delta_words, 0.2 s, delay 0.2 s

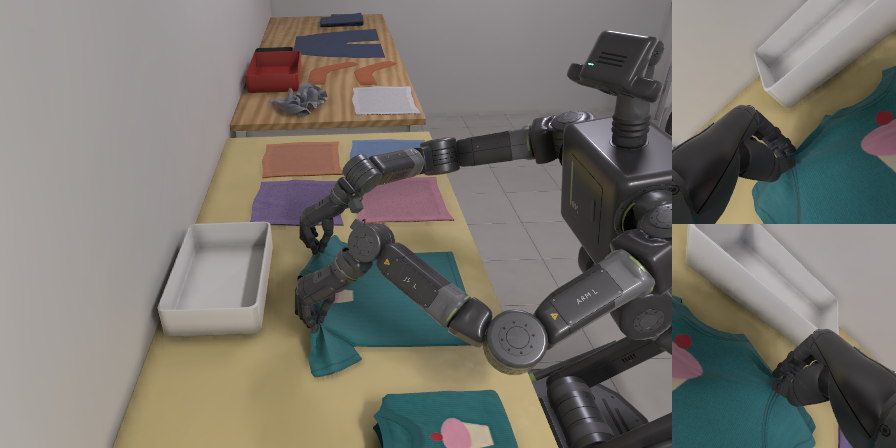R -69 770 1120, -5 100 0, -100 -5 -2, 0, tips 15 37 125, 22 51 126, 4 52 126, -12 46 122, -28 49 109. L -64 770 871, -5 100 0, 100 5 2, 0, tips 15 -37 125, 22 -51 126, 4 -52 126, -13 -47 122, -28 -49 109. Base. Camera 823, -1 53 85, 100 3 0

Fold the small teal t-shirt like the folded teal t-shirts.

R left 12 up 61 away 1 tipleft 8t505540478i497477489m501489494r500501500l500500500 L left 12 up 62 near 1 tipleft 8t506461479i496524488m500511494r500500500l500500500 B500500500
